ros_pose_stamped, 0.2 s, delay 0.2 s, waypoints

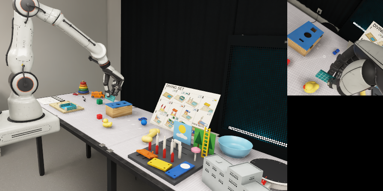R 552 -29 221, -13 5 -99, 99 -5 -13, 1, tips 22 55 176, 34 77 178, 9 78 177, -14 61 79, -31 59 72. Base. Camera -280 -1204 587, 67 70 -25, 73 -68 3
pose: {position: {x: 0.5519, y: -0.0285, z: 0.2213}, orientation: {x: -0.724, y: -0.687, z: 0.030, w: 0.065}}
gripper: {position: 0.0013}
thumb: {thumb_x: 0.0216, thumb_y: 0.0549, thumb_z: 0.1762}
index: {index_x: 0.0337, index_y: 0.0769, index_z: 0.1779}
middle: {middle_x: 0.0091, middle_y: 0.0780, middle_z: 0.1775}
ring: {ring_x: -0.0142, ring_y: 0.0611, ring_z: 0.0792}
little: {little_x: -0.0312, little_y: 0.0593, little_z: 0.0724}
base: {forward: 0.0000, left: 0.0000, turn_left: 0.000}

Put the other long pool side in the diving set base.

pose: {position: {x: 0.5347, y: 0.0700, z: 0.2113}, orientation: {x: -0.721, y: -0.690, z: 0.020, w: 0.059}}
gripper: {position: 0.0000}
thumb: {thumb_x: 0.0240, thumb_y: 0.0694, thumb_z: 0.1713}
index: {index_x: 0.0318, index_y: 0.0707, index_z: 0.1751}
middle: {middle_x: 0.0086, middle_y: 0.0723, middle_z: 0.1750}
ring: {ring_x: -0.0144, ring_y: 0.0615, ring_z: 0.0786}
little: {little_x: -0.0305, little_y: 0.0588, little_z: 0.0731}
base: {forward: 0.0001, left: -0.0001, turn_left: -0.001}
